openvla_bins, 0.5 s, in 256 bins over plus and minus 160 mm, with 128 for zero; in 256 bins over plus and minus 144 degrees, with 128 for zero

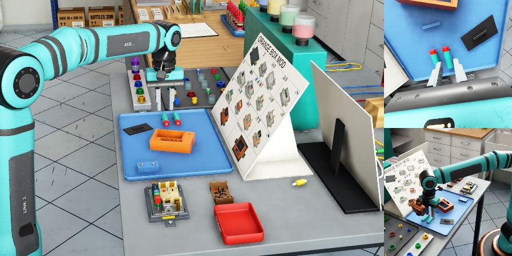R -84 -69 1676, -1 89 45, -99 7 -15, 27. Camera 756, 1 -89 -45

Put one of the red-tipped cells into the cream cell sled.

129 146 137 128 128 128 63
